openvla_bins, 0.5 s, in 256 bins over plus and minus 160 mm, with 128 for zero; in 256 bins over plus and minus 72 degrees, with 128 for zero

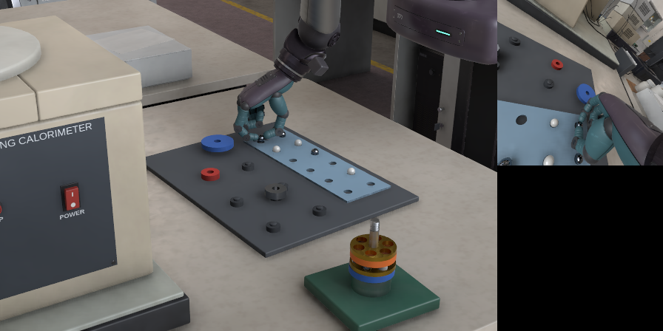R 21 -46 1538, 1 91 42, -98 9 -17, 2, tips 18 34 106, 19 57 108, 6 44 69, -10 40 61, -21 40 55. Base. Camera 631, -1 -90 -43

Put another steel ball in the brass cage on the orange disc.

128 115 122 128 128 128 0 128 128 128 128 128 128 128 128 125 128 129 126 127 128 125 128 128 128
